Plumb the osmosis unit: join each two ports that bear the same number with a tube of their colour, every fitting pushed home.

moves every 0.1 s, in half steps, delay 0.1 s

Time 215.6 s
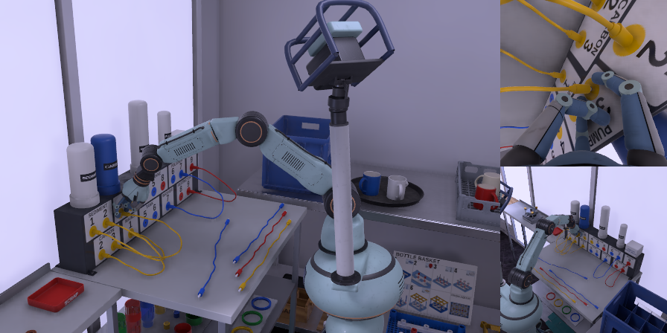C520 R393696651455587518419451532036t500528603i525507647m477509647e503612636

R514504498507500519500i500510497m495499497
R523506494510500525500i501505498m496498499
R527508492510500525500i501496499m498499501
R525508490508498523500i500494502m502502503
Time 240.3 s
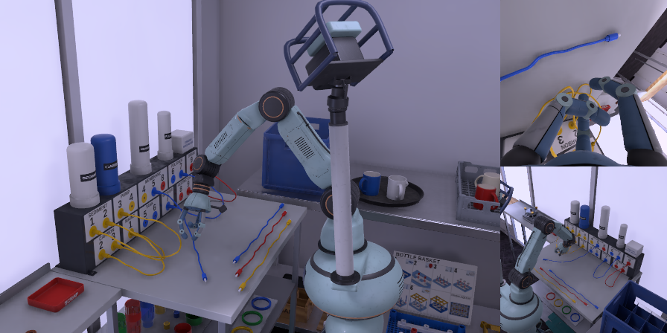C520 R455709631486585449471447421028t500528602i516509646m483509647e523594648

R537532413509446503500
R536530420507448503500
R533526428505458503500
R526520443503470504500
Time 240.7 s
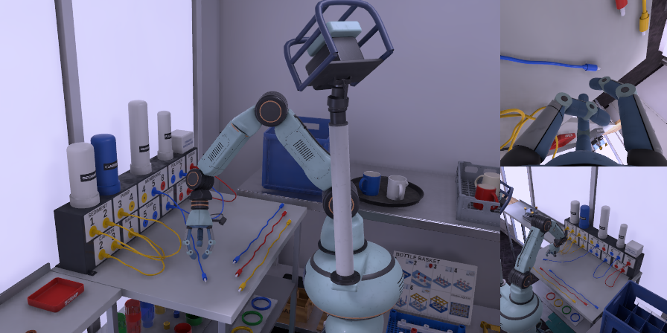C520 R464716612505588452506452413028t500528602i516509646m483509647e519596639

R514510470502484502500
R503504491
hold
hold
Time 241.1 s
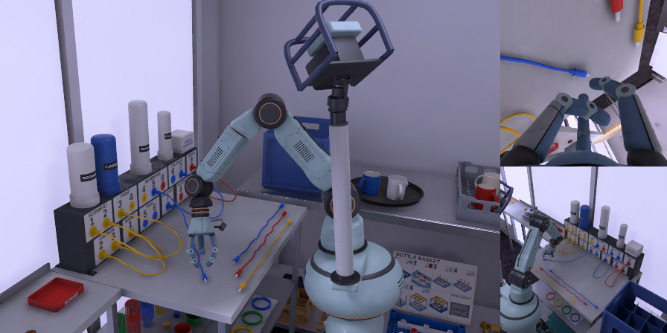C520 R466718606509588454516453413028t500528602i516509646m483509647e518597635

hold
hold
R502516502500498500500
R504532501500496500500
R502538500
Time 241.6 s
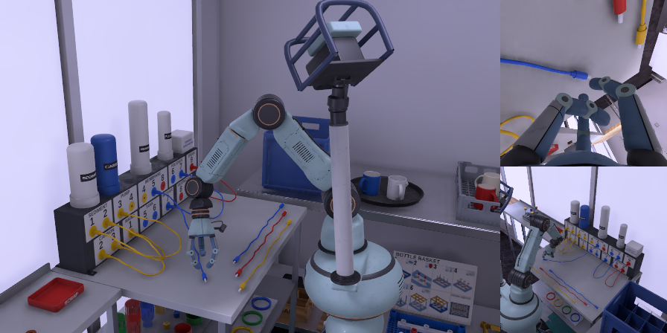C520 R467721607509588454517453413028t500528602i516509646m483509647e517597635

R500534500500498500500
R500528502
R500520502
R500512500
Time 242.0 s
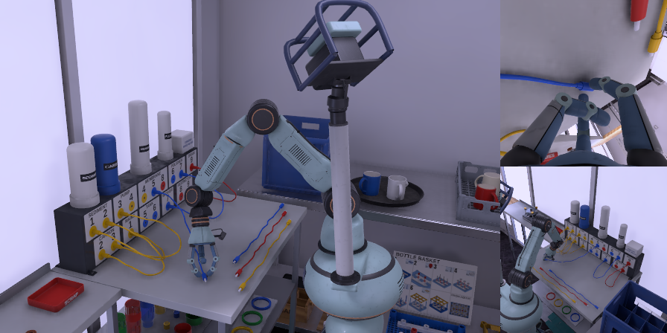C520 R467728607510588454518453414028t500528602i516509646m483509647e512602636

hold
hold
hold
hold
Ri484491493m517490492
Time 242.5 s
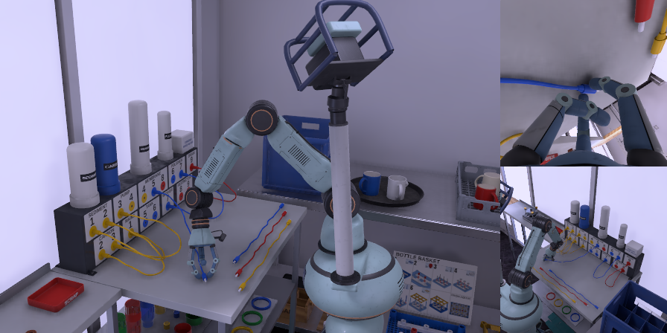C520 R467729607510588454518453413028t500528602i516509646m483509647e512602636

hold
Ri484491493m517491492
Ri482493491m519493490
Rm519495490
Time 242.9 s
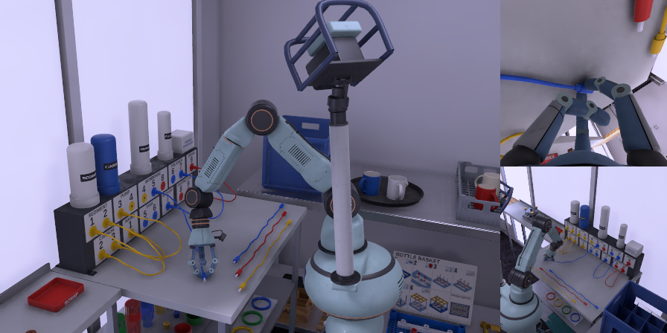C520 R467728607510588454518453414019t500528602i512503645m488503645e512602636

Ri481495491
Ri481496491
hold
Rt500500499
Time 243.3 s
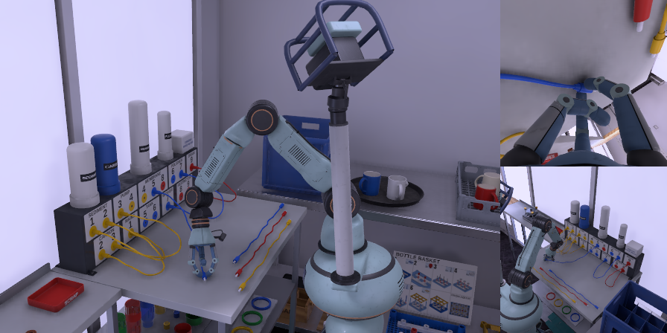C520 R467728607510588454518453414018t500528602i512502645m489502644e512602636

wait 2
R500498500
R500492502
R492480513500502502500
R484466529499508504500
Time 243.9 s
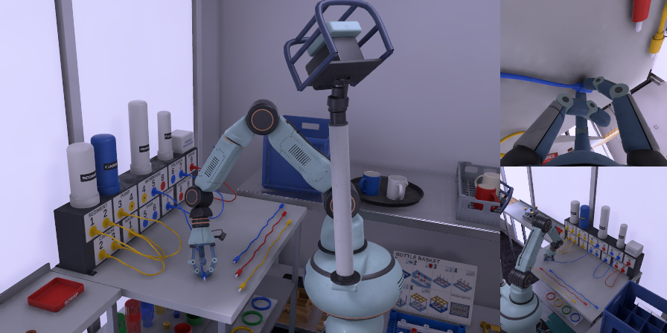C520 R467727607510588454518453413018t500528601i512501645m489501644e512602636

R479458548499526506500
R473456563498544512500
R467466574500554516500
R464478582503560518500
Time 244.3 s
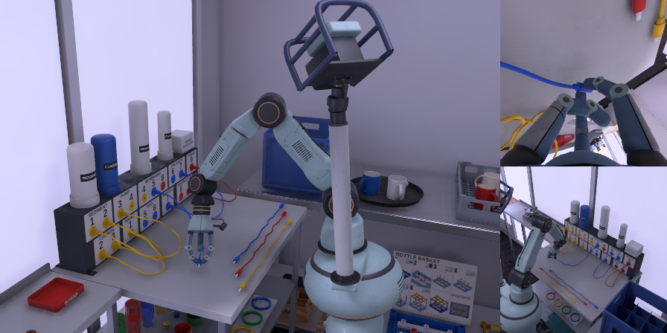C520 R462719617495588453504453412018t500528601i512501645m489501644e519596640

R463488587505562517500
R461494589506562513500
R461498589508562499500
R461500587508562487500
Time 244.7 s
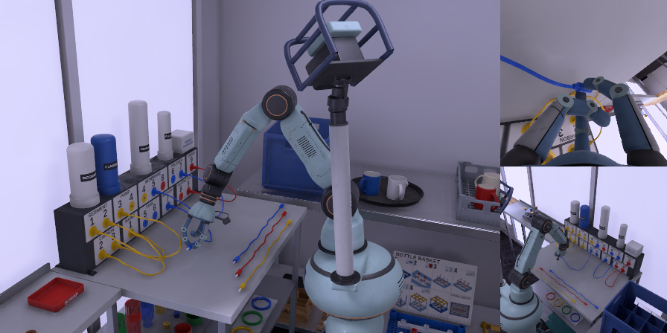C520 R453715636465587465469454417018t500528601i512501645m489501644e526592645

R458498583512558484500
R460496579516554485500
R458490567521550493500
R453484550524544498500
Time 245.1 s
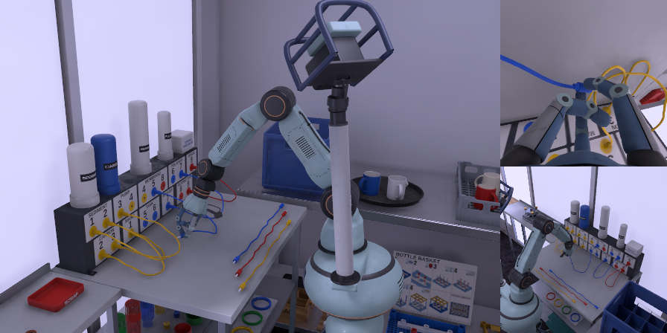C520 R444715656464593488431465436018t500528601i512501645m489501644e524593647

R451476538525540502500
R450472528525538506500
R448468520528536508500
R450476516526536514500
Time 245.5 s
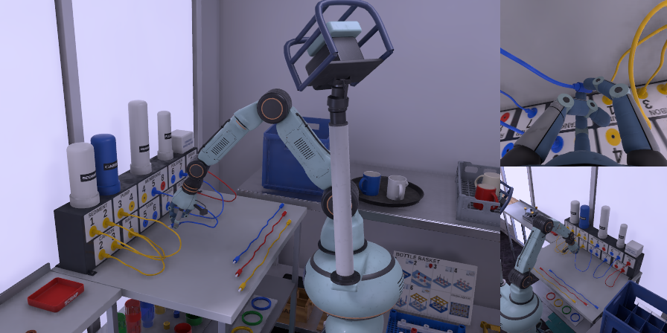C520 R434710666464592515414473456018t500528601i512501645m489501644e521595644

R454494515526538522500
R453512513524540527500
R455542513522546523500
R454564517521552519500
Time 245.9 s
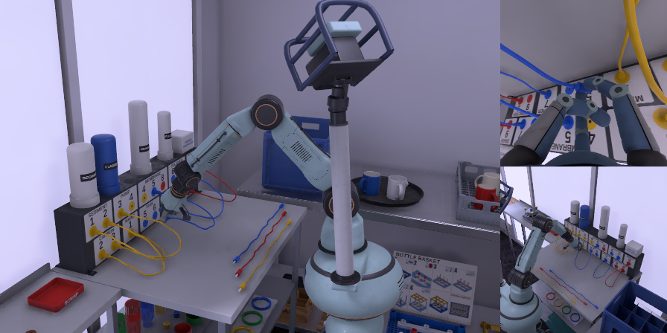C520 R424708670460582542408468476018t500528601i512501645m489501644e515600639

R454562529520548511500
R460544541514538502500
R470526541508520499500
R481514533
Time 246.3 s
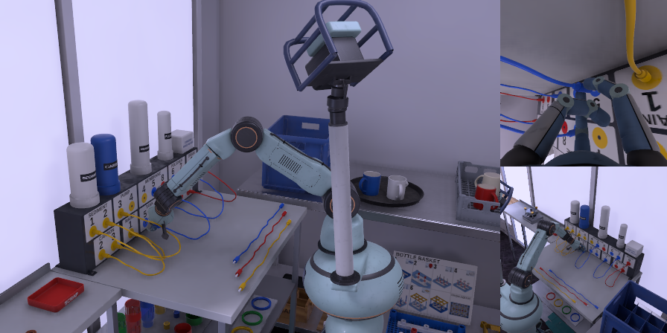C520 R415720677473572564408462504018t500528601i512501645m489501644e499618636

R491504518
R497502505500500500500
hold
hold
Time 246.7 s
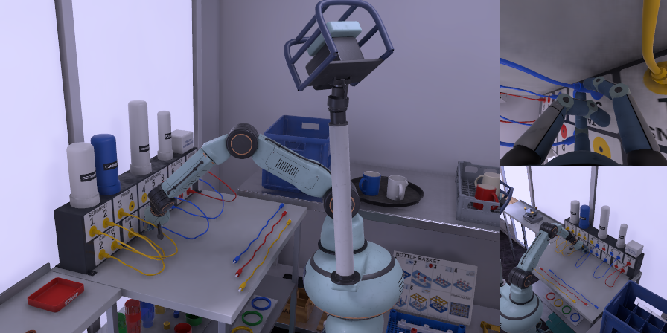C520 R412722682475572565408462506018t500528601i512501645m489501644e497623637

hold
hold
R495498509
R488498516
R488500516
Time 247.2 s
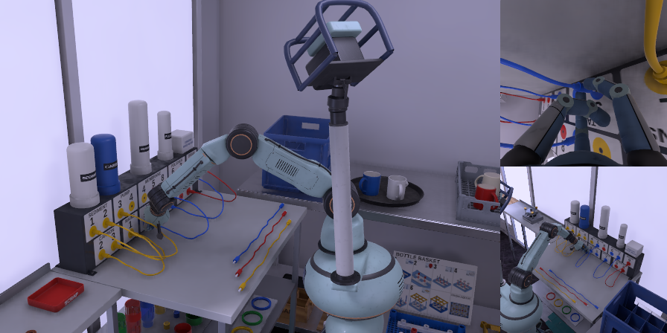C520 R412721683475572565408462506018t500528601i512501645m489501644e496623638

R492502511
R493502509
R491502507
R493502505
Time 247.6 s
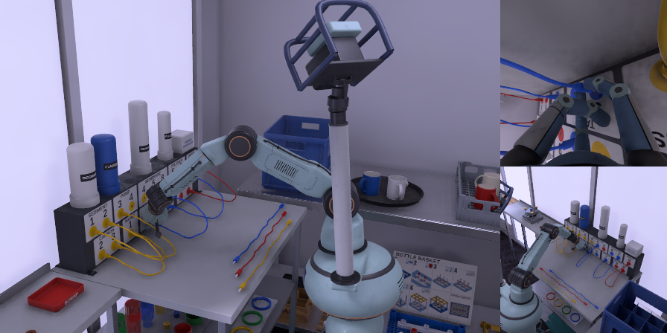C520 R410722686475572565408462506018t500528601i512501645m489501644e496625639

R494500503
hold
hold
hold
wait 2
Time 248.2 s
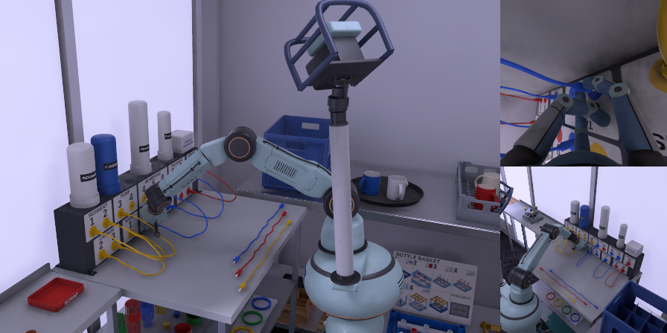C520 R409722686475572565408462505018t500528601i512500645m489500644e495626639

hold
R492498503494500503500
R489496506487500506500
R489496510477500508500
R493498509467500511500
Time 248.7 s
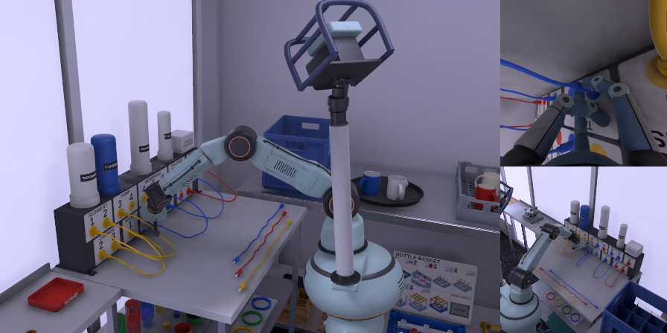C520 R408721686473574562408461507018t500528601i512498644m489498643e496625641

R495498509464500514500
R497498509466500513500
R497500507479500507500
R495500505492500503500
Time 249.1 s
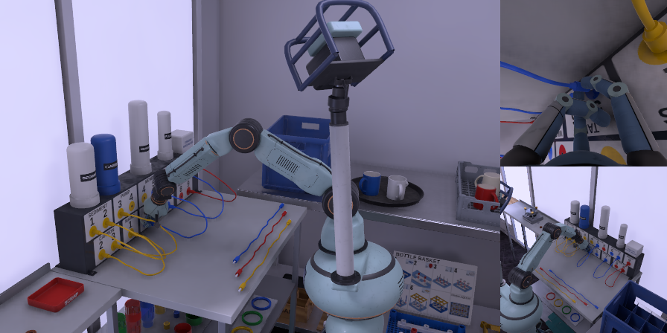C520 R408721687466584543412456518018t500528601i512497644m489497643e500620647

hold
hold
hold
R492502499512500496500
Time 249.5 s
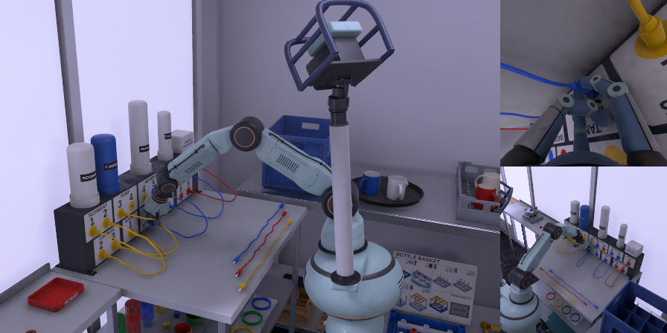C520 R408721687465585540413455519019t500528601i512496644m489497643e500619648

R490502498523500492500
R490502498529500490500
R491502497531500489500
R491502497529500491500
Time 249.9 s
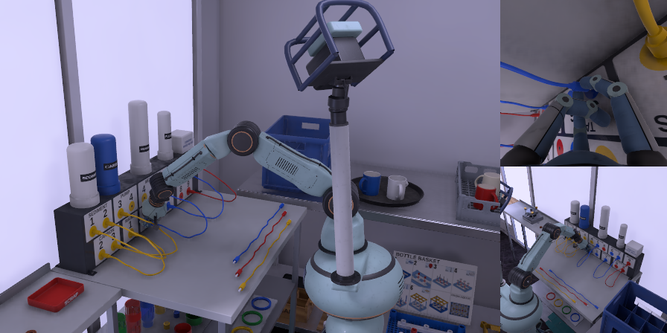C520 R407721687471579553410458512019t500528601i512496644m489496643e498622644

R491502497525500492500
R494502501506500499500
R497500505485500506500
R501498508473500510500
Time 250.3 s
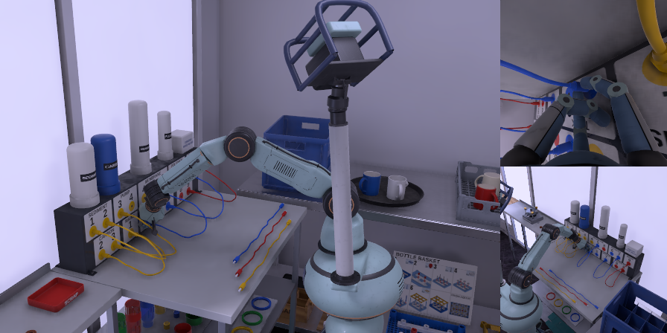C520 R406721686473575560409460508019t500528601i512496644m489496643e495626641

R499498506471500510500
R499500506471500510500
R499500506473498510500
R499498504483498507500
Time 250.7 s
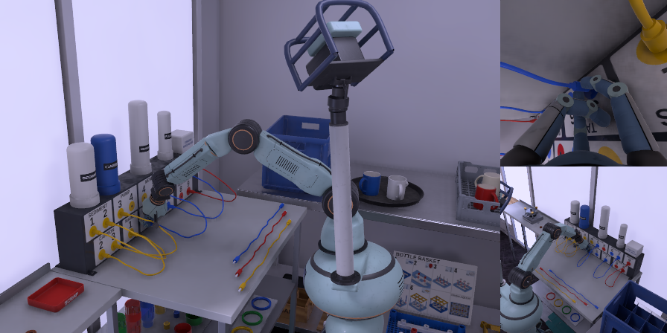C520 R407721687467583544412456517018t500528601i512496644m489497643e498621646

R498500502492500503500
hold
hold
hold
hold
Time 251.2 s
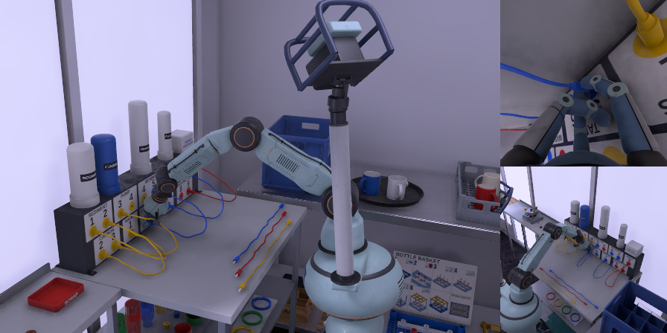C520 R407721687465585539413455519018t500528601i512496644m489497643e500620648

hold
Ri510506499m490506499
hold
Rt500500501i510506499m490506499
Ri511508500m489508500
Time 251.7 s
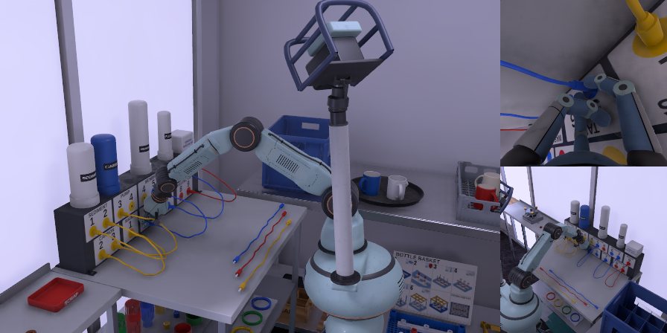C520 R406721687464585539413455519026t500528601i518501643m483501642e500620648

Ri505509502m494508503
Ri501508503m498508504
Ri498507504m502506505
Ri494509504m506508504
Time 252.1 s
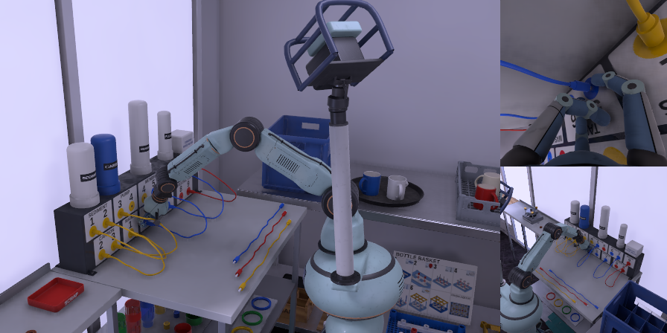C520 R407721687465585539413455519037t500528602i525508645m476508645e500620648

Ri491511503m508510503
Ri490512502m508511502
Ri492512500m506511500
Ri496512499m502510499
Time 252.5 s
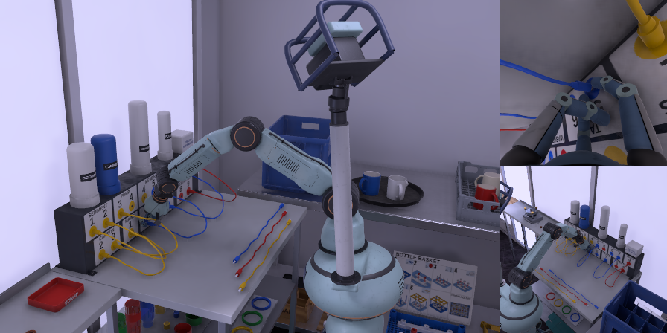C520 R408721687465585539413455519031t500528602i518512648m482512648e500619648

R492500503500500502500i502511498m497510498
R501502504506498511500i505508498m494507498
R510506502509494521500i507504498m492504498
R518506497508492523500i511501499m488500499
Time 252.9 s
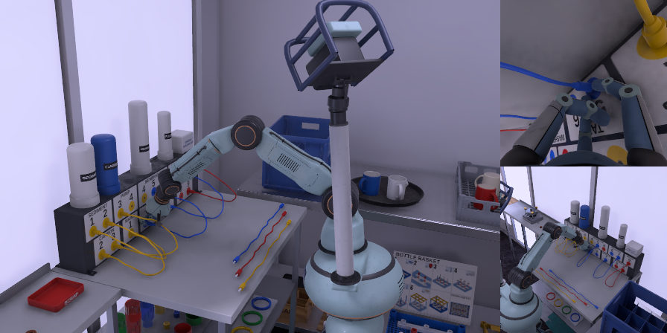C520 R408721687460582541415450517034t500528602i517515645m482515645e501618647

R521510495507494519500i511497501m491496501
R521510493507494519500i503496502m499496502
R521510493507492519500i497497502m505498502
R516506496505494517500i494499501
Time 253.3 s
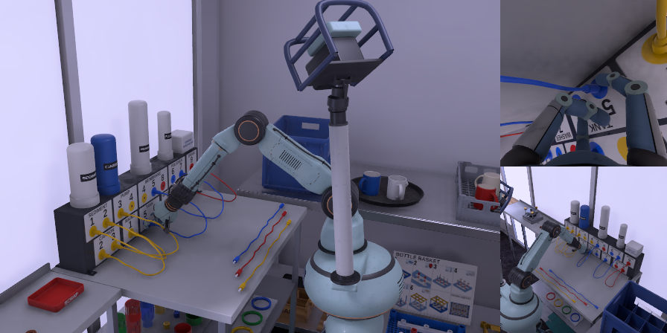C520 R412723686446572543423437509043t500528602i527513646m473513646e504614647

R508502497
hold
hold
Rm501500500
Ri492496501m508496501
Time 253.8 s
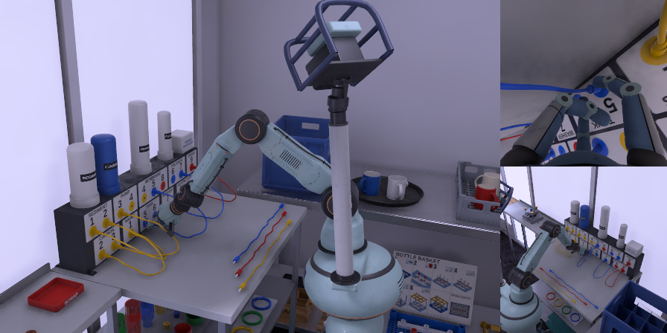C520 R414724686441568543427432507036t500528602i522512646m478513646e504613647

Ri484491493m516491493
Ri484491492m516491492
Ri484491491m516491491
Ri485492490m514492491
